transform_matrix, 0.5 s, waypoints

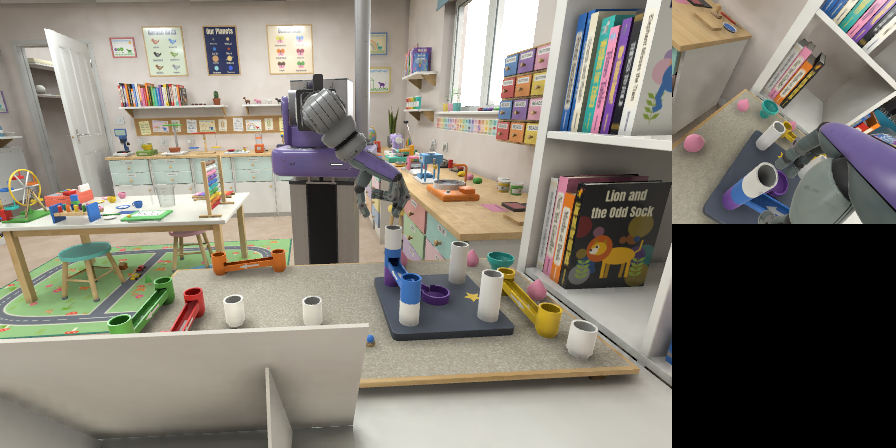R 540 279 218, -1 1 -100, -18 98 1, 46, tips 15 16 122, 24 77 123, 6 77 123, -8 31 77, -17 31 67. Base. Camera 1247 318 415, -94 -18 -30, -18 98 -2
matrix: -0.984 -0.180 -0.009 0.540 -0.180 0.984 0.009 0.279 0.007 0.011 -1.000 0.218; gripper: 0.046; thumb: 0.015 0.016 0.122; index: 0.024 0.077 0.123; middle: 0.006 0.077 0.123; ring: -0.008 0.031 0.077; little: -0.017 0.031 0.067
base: 0.000 0.000 0.000

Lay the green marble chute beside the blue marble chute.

matrix: -0.985 -0.175 -0.007 0.590 -0.175 0.985 0.004 0.163 0.007 0.005 -1.000 0.198; gripper: 0.035; thumb: 0.015 0.022 0.122; index: 0.023 0.072 0.123; middle: 0.006 0.073 0.123; little: -0.018 0.032 0.070
